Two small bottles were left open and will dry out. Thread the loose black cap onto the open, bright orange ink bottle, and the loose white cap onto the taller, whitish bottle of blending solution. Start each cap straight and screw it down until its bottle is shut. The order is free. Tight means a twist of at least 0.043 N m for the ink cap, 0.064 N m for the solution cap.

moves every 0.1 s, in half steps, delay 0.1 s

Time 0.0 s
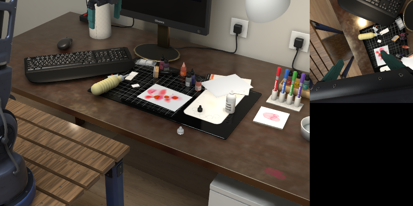C532 R461642610490599509564499577110e425522504

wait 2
R500506498500500502500
R499514494499502506500
R498524488499504510500
R496534483496508514500e508508515
R497546477495510520500e509510522
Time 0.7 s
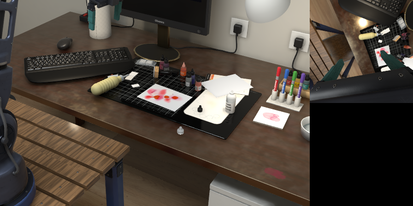C532 R461643609487599509564501577110e426522504

R498556473497512524500e510512528
R496562471498514528500e514514530
R494566469498516530500e517518535
R497572467499520532500e521520539
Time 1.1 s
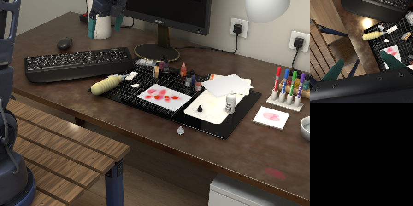C532 R461651605476597508568510572110e428524508

R499574465501524535500e522522542
R503578466503528535500e526526544
R505578466505532535500e526528546
R511576467507536535500e527532550
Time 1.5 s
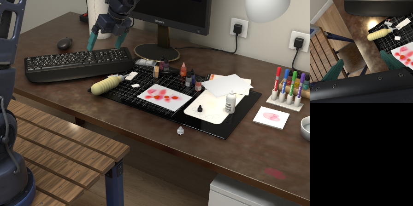C532 R460663600460591512573524564110e431528514

R519574468510540532500e525534552
R529574470512542528500e527536552
R540572471515546524500e527538554
R553570471518548519500e527540554
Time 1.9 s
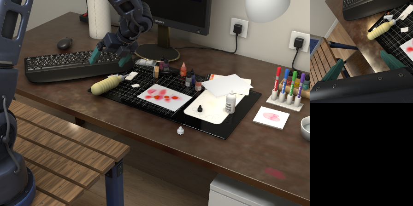C532 R463676595448581526580535549110e435533522

R563568469518552515500e525540554
R574564464517554507500e523542552
R585562460518556501500e521542551
R594558453517556494500e519542549
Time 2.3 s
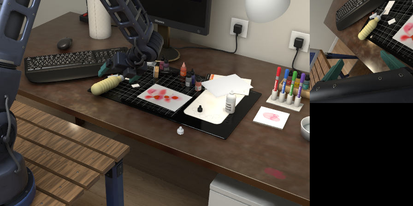C532 R472687590451573548587540529110e439539531

R603554444516554488500e519542549
R606546436512554484500e516542545
R609540431511552479500e514540542
R608534425507550477500e512538540
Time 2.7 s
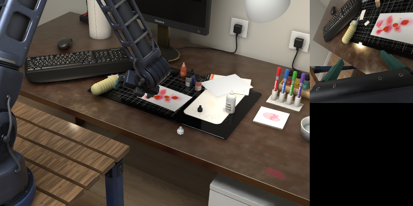C532 R488696582471569566594534505110e442546539

R604528420506548475500e511538538
R599522417504544472500e509536536
R591514416502540472500e507534533
R582510419500536474500e506530529
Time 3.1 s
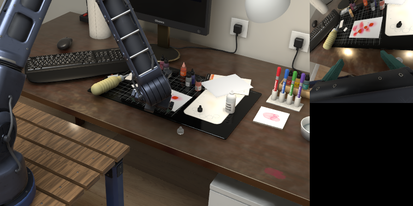C532 R505701569499568573595522480110e445552545

R573504426497532475500e505526525
R562502432497528477500e503522523
R551498443497522479500e501520518
R539498451498518484500e502516514
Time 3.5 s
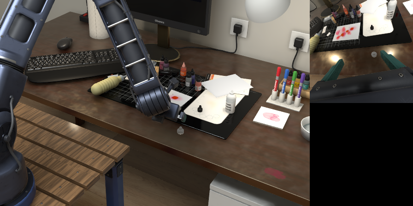C532 R517702557522567571592509463110e446557549

R527496464498512488500e501512510
R518498476499508492500
R510498489
hold
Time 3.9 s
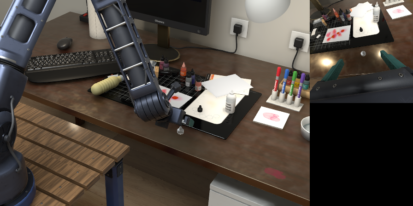C532 R523701550533566568589501455110e446559551

hold
R500500500
hold
R500500500500500500460
R501502504495500503460
R503506510491500507460
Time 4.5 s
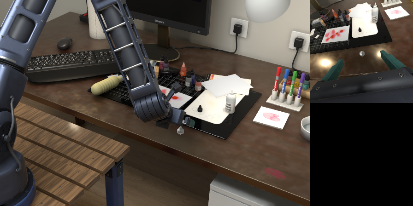C532 R523701550534566567589500454110e446559552

R505514519483498518460
R506520527474494529466e489484490
R510524532460492539500e487484490
R511524534449492543500e476502513
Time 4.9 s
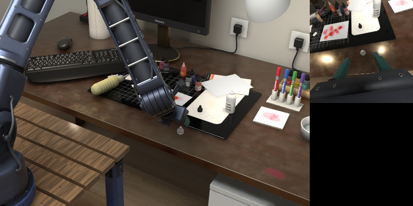C532 R524704553526575561589506456070e445558551

R514526530438494540500e462526541
R516528529427498532500e443558575
R519534525422500521500e429592601
R519546525423500513500e426624619
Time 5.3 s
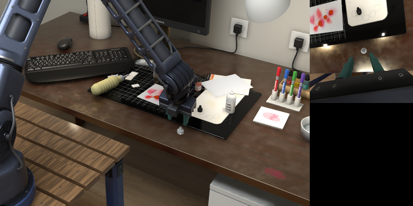C532 R526708558505594533589511456046e440560555

R516556518438500507500e444628607
R510562514461500504500e475604577
R505556507e498568542
R502546502
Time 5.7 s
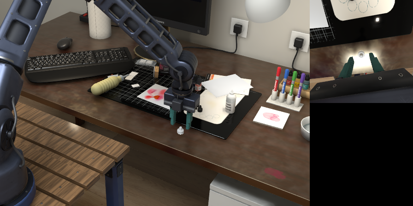C532 R528717561500600501589500454046e431578572

R500530500
R500516500
hold
hold
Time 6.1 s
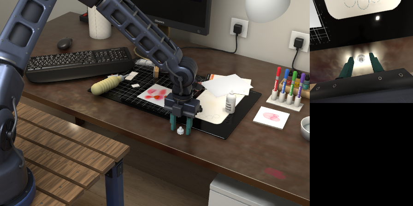C532 R528722561500600500589500454046e432583574

hold
R500500500500500500460
R500500500500500500460
R500500500500500500460
hold
R500498500500500500466
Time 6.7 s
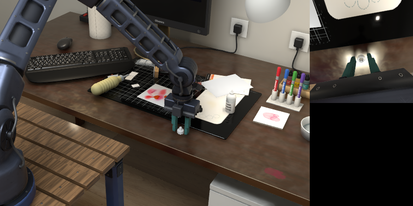C532 R528722561500600500589500454024e432584574

hold
R500496500
R500484500500498500500
R500468500500492500500
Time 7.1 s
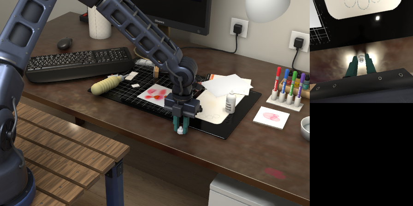C532 R528722561500600500589500454022e432583574

R500440500500464500500e487454476
R502418502500434500500e488432460
R507404505500400500500e496416445
R517404510500380502500e507412436
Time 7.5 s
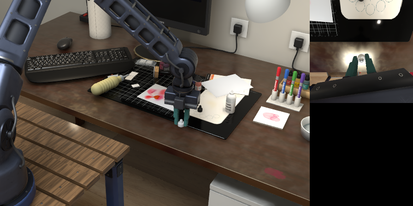C532 R528713561500600500597500474022e431577571

R528412518498370502500e522420434
R539424526500366500500e535434436
R550440531500364500500e547448442
R557456537500364500500e558464450
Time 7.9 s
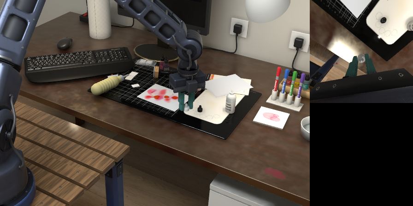C532 R533699564500600500590500544022e433564561

R561470539500364500500e567476455
R563482541500364500500e571486458
R565490542500364500500e576494460
R564498544500364500500e578502463
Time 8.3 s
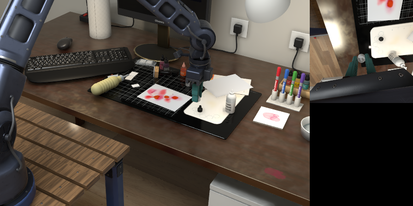C532 R542694570500600500534500594022e443559553

R566500544500364500500e580506465
R566500544500364500500e580512467
R568500546500364500500e581516467
R572500547502364500500e583522468
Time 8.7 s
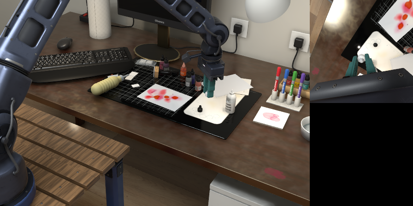C532 R553694577500600500460500592022e456560548

R575502551502364500500e585530470
R579502552502370500500e585538474
R577502552500384500500
R574502547500402498500
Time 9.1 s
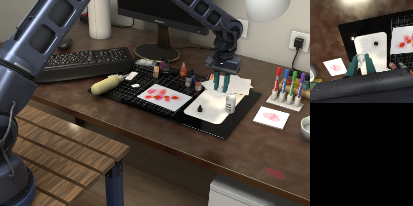C532 R565694586500600500409500541022e469565543

R561500539500432500500
R546500531500458498500
R528500518500480500500
R513500510
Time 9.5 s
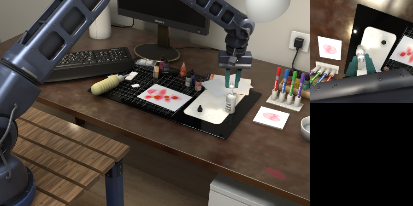C532 R575694592500600500400500504022e479571541

hold
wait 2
R500504500
R498508500
R498518500
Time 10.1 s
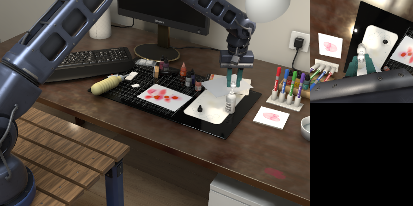C532 R576694593500600500400500501022e480573541

R498524498
R498528498
R500528500
R500522500
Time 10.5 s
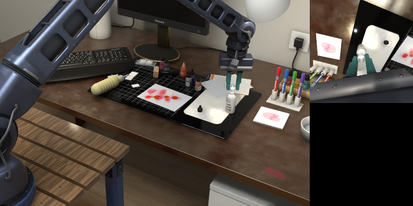C532 R575698592500600500400500502022e481574541

R500516500500502500500
R500512500500520500500
R500510500500548500500e485510522
R498508500500588500500e475516537
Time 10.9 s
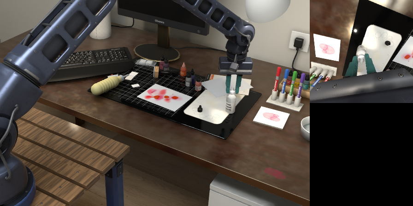C532 R576700592500600500400500504022e482576542

R498508500500622500500e465522549
R498508500500644500500e460526555
R498508502500654500500
R498508502500658500500
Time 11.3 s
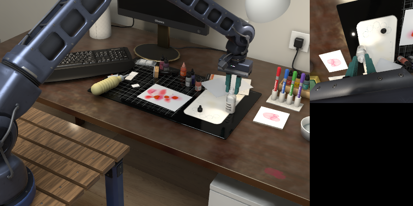C532 R575701592500600500418500557022e477578548

R500508502500658500500e462538555
R500508502500658500500e462540555
R500508502500658500500e462544555
R500508502500660500500e464544551
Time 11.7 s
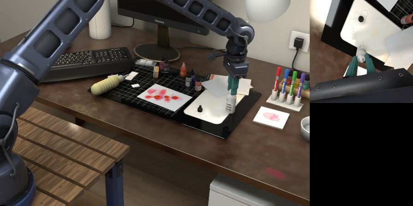C532 R575701593500600500490500599022e471583556

R500508500500660500500e467546548
R500508500500660500500e469548546
R500508500500658500500e469548544
R500508500500658500500e472550542
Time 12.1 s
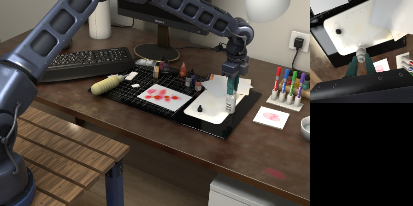C532 R575701593500600501570500571022e466589564

R500508500500658500500e474550539
R500508500500660500500e475550537
R500508500500660500500e477552535
R500508500500660500500e479552533
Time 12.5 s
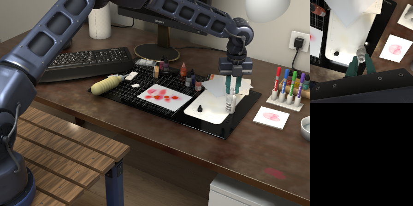C532 R576701593500600500600500492022e461596570

R500508500500654500500e480550529
R500508500500632500500e484542524
R498508500500602500500e489534519
R498508500500564500500
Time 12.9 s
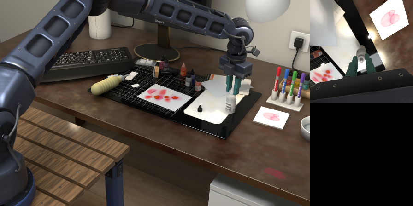C532 R576701593500600500560500420022e458604575

hold
hold
hold
hold
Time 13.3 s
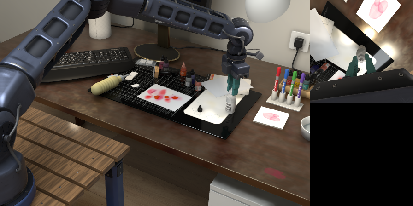C532 R576701593500600500536500407022e457606576

R500504502500500502510
R500500502
hold
R498500500500496500500
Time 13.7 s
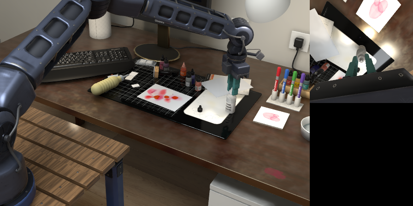C532 R576701593500600500536500407022e457606576

R500500498500476500500
R500498498500448500500
R500496500500410500500e508474487
R498494502500382500500e511466481
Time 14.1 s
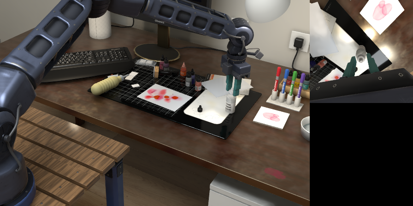C532 R576701593500600500550500414032e458605575

R498494502500364500500e513460478
R500494500500358500500e516456472
R500494500500354500500e520456471
R500492498500354500500e521456469
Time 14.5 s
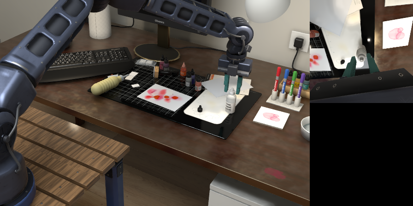C532 R575701593500600500595500470032e460599572

R500494500500354500500e523456467
R500494500500354500500e523456465
R500494500500354500500e526458461
R498494500500354500500e526458461
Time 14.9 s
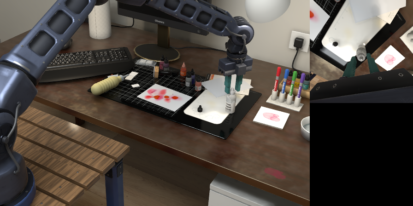C532 R576700593500600500587500548032e463592567

R500494500500354500500e528458460
R500494500500354500500e530460458
R500494500498354500500e533462456
R500496500498354500500e533464454
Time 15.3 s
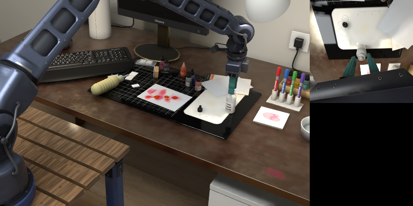C532 R575699593500600500525500597032e467585560

R500498500500354500500e535468454
R500498500500354500500e535470454
R500498500500354502500e535472453
R500498502500358500500e535474453
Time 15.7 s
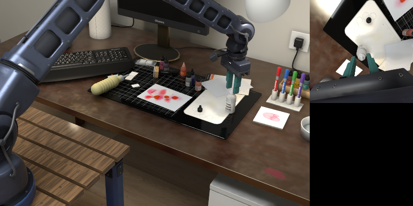C532 R575699593500600500447500585032e473580553

R500498502500378500500e530480460
R498500500500406500500
R500498500500442500500
hold
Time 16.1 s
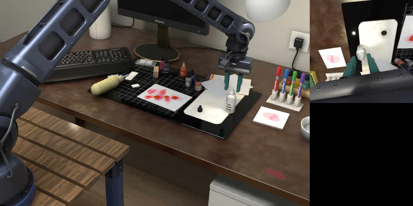C532 R575698593500600500406500535032e478576546

hold
hold
hold
R498500500500500500468
hold
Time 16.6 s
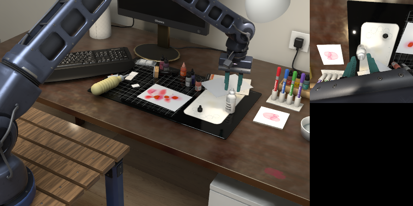C532 R575698593500600500404500527032e479576545

hold
R500500500
hold
R500506500
R500510500
R500516500
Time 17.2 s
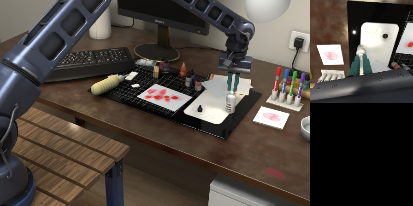C532 R575698593500600500404500527010e479576545

R500520500
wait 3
R500522500500504500500
R498522500500528500500
R498522500500556500500
R498520500498580500500
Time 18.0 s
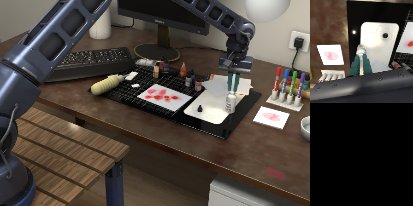C532 R576698593500600501405500530010e479576545

R498520500498594500500
R500520500500600500500
R498522498500604500500
R500520498500604500500
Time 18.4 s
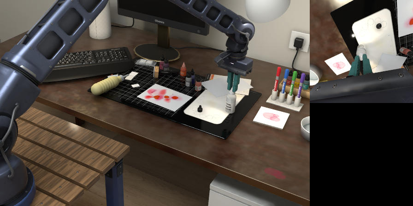C532 R575699593500600500428500570010e476578549

R498520500500604500500
R498520500500604500500
R498522500500604500500
R498520498500604500500
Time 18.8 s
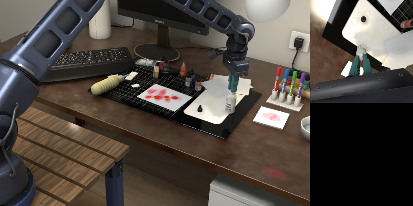C532 R575699593500600500478500597010e472580554

R500520498500604502500
R498520498500604502500
R500522500500604502500
R498520500500604500500
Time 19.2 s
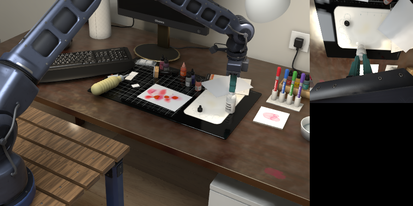C532 R576699593500600500534500594010e469583558

R498520500500604500500
R498520498500602500500
R498520498500602500500
R498520498500604500500
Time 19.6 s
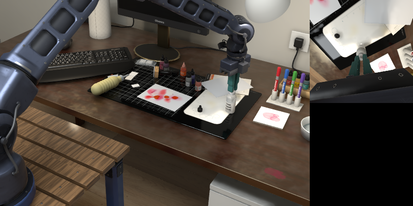C532 R575699593500600500579500561010e466587562

R498520498500604500500
R498520500500604500500
R500520500500598500500
R500520500500586502500
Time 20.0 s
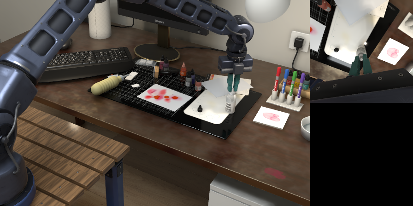C532 R575699593500600500600500509010e464590566

R498520500500574500500
R498520498500566500500
R498520498500564500500
R498520498500564500500
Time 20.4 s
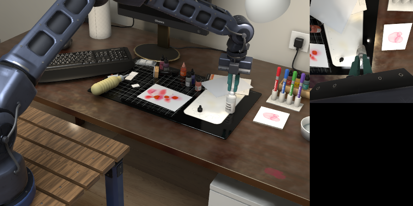C532 R575699593500600500594500465010e462594568

R498520498500558500500
R498520500500546500500
R500500500500492500500
hold
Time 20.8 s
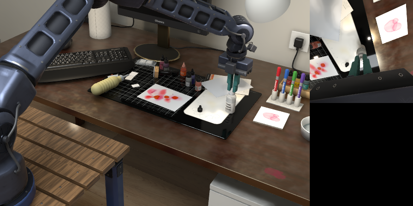C532 R575699593501600500578500438010e461595570

hold
hold
hold
R502500500500498500536
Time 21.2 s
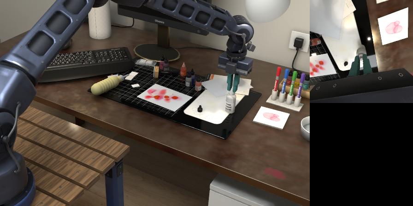C532 R575699593500600500584500446010e461594569

hold
hold
hold
hold
